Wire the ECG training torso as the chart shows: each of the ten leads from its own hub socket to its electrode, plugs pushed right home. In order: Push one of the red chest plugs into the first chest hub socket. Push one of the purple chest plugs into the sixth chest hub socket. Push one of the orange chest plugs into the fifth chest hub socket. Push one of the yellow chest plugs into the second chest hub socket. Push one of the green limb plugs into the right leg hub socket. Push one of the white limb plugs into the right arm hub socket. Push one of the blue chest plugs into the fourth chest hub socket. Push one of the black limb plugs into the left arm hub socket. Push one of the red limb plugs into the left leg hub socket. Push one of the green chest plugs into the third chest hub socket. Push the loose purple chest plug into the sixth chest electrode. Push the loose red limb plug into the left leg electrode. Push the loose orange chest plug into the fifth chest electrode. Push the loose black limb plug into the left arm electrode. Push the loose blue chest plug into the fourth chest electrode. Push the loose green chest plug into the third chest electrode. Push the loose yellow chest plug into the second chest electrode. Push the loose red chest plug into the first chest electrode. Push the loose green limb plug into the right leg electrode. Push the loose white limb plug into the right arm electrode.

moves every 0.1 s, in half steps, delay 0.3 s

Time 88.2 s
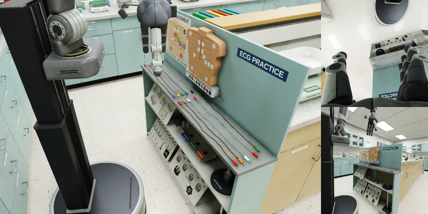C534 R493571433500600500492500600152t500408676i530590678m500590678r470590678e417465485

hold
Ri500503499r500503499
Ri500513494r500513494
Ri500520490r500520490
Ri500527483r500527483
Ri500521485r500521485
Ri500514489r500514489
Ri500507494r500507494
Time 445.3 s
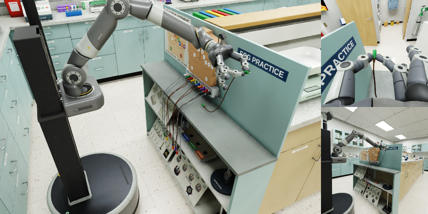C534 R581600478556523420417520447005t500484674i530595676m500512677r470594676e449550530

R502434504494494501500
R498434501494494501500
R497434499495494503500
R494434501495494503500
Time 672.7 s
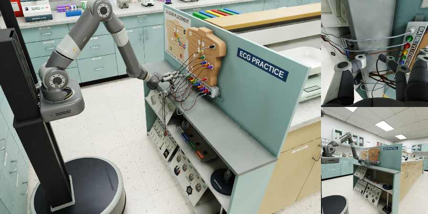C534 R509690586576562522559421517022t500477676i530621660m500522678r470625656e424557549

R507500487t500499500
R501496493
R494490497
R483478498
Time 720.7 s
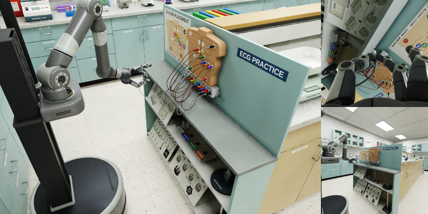C534 R468677610590535527516417554004t500485675i530594676m500513677r470594677e404556567

R532402501527522488500
R530402502527520488500
R530402500528520490500
R531402499528522490500
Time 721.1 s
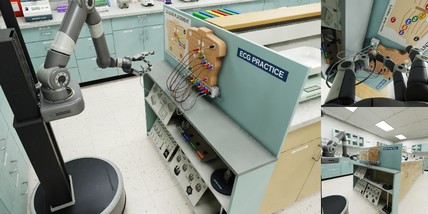C534 R475655610596523518517407532004t500485675i530594676m500513677r470594677e398547559

R532402501527522488500
R535402502527522488500
R541404501528520490500
R554418499524518490500
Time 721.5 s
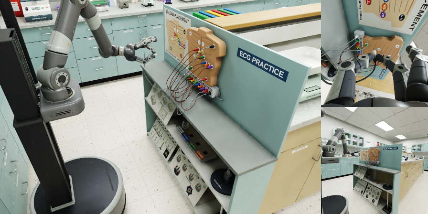C534 R482633610599513506512401508004t500485675i530594676m500513677r470594677e393542553

R565440495518514491500
R577462496512508493500
R584476492506504495500
R582486493504502495500e540518504
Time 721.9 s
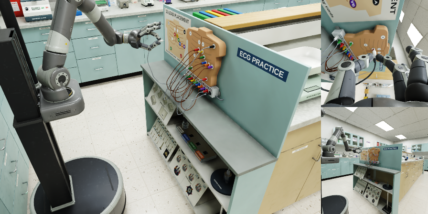C534 R495612610600505492504401486004t500485675i530594676m500513677r470594677e393541551

R580492494503502496500
R577496496
R567498499502498499500
R554498503
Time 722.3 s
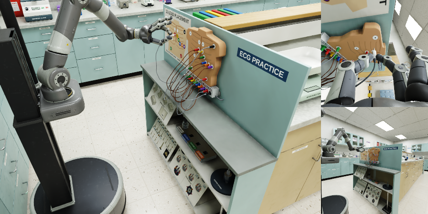C534 R511608608599503489501402482004t500485675i530594676m500513677r470594677e401545552

R539500506
R522502507
hold
hold
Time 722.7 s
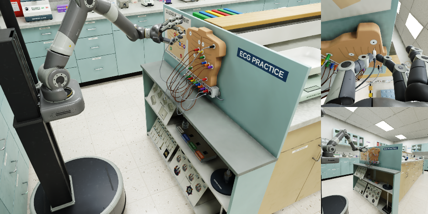C534 R525607608599502488500402481004t500485675i530594676m500513677r470594677e407548554

hold
Rt500526487i500507497r500508496
Ri500516491r500517491
Ri500517491r500517491
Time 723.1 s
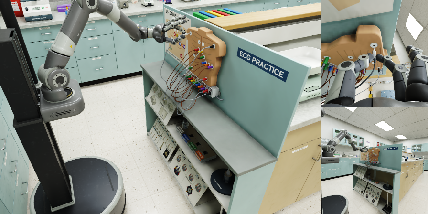C534 R526608609599502489500402481004t500485675i530594676m500513677r470594677e407549554

Ri500516490r500516489
Ri500514491r500515488
Ri500512491r500514489
Ri500510492r500509493
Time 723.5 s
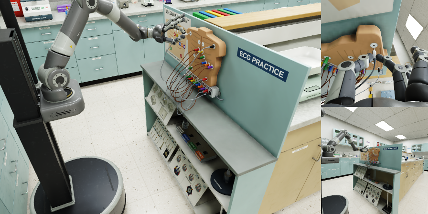C534 R526608609599502489500402481004t500485675i530610668m500513677r470611668e407549554

Rr500504496
hold
hold
R503500501
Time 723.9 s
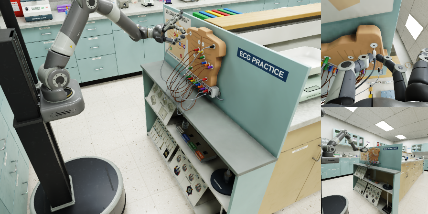C534 R526608609599502489500402481004t500485675i530623658m500513677r470626656e407549554

R506500503
R509500504499500498500
R511498503
R511498503
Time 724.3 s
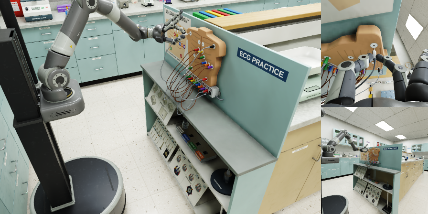C534 R527608609599502489500402481004t500485675i530625656m500513677r470621660e408549554

R509500504
R509502504
hold
hold
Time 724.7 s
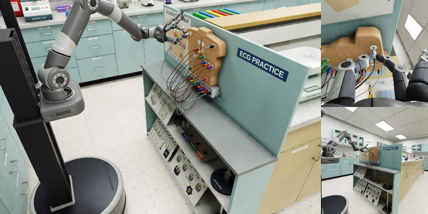C534 R529608610599501489499402481004t500485675i530625656m500513677r470621660e409550555

hold
hold
R505498502
R511498503
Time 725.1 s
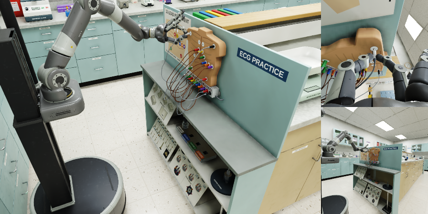C534 R529608611599501489499402481004t500485675i530625656m500513677r470621660e409551555

R514500504
R515500503
R516500505
R519500506
R519500506
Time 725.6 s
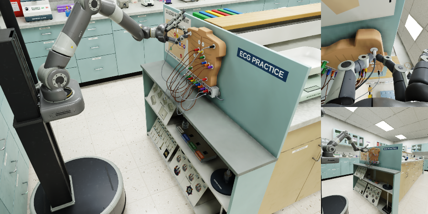C534 R531608611599501489499402481004t500486675i530625656m500513677r470621660e410551556

hold
hold
hold
R510500502t500513495m500478490r500503497
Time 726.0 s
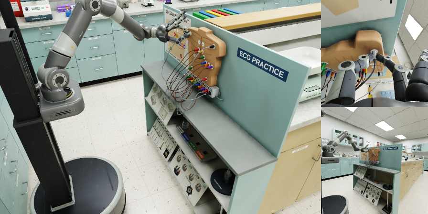C534 R532608612599501489499402481004t500486675i530625656m500513677r470621660e411552556

R507500501t500501500i500501500m500499500r500501500
R506500499t500499500m500501500
R502500499t500497500i500501500m500502500r500501499
R482498500t500496500m500502500
R458498502t500491500m500507500
R428504501502506499500t500483500i500501499m500516500r500502498
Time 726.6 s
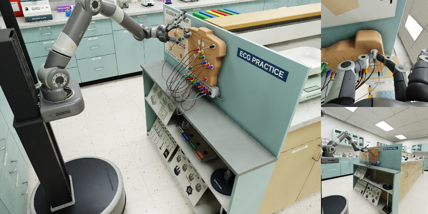C534 R532608612599501489499402481008t500484675i530622659m500516678r470621660e411552556

R409514498502514499500t500477500m500522500r500503498
R399524497500520500500
R397530493498526501500t500489500m500510500
R396532491498528501500
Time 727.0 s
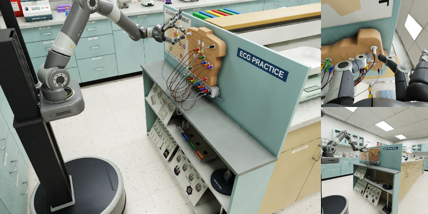C534 R520608612599501487499402480031t500472675i530625657m500527678r470622659e404549557

R397532493500528500500r500502498
R399532492500528500500
R406532493499526498500e473522543
R425524494497522499500
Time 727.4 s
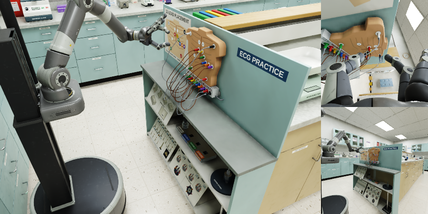C534 R494616610595502468495402481058t500458675i530625657m500540678r470623659e396550564

R448518496498518501500
R474508498
R493502499
hold
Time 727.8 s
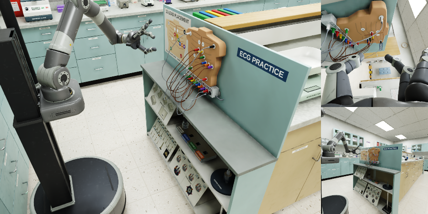C534 R479621608590501456493402482059t500458675i530625657m500540678r470623659e391553571

hold
hold
hold
hold
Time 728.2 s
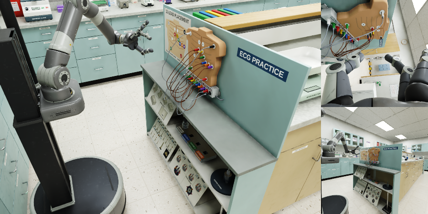C534 R477621608588501453492402483059t500458675i530625657m500540678r470623659e390554572

hold
hold
hold
hold
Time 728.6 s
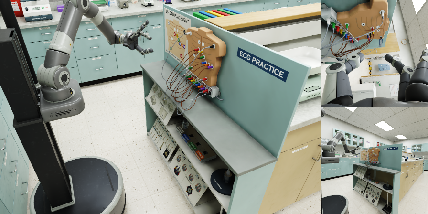C534 R477621608588501453492402483059t500458675i530625657m500540678r470623659e390554572

hold
hold
hold
hold
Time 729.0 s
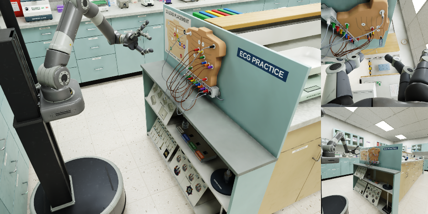C534 R477621608588501453492402483059t500458675i530625657m500540678r470623659e390554572

done
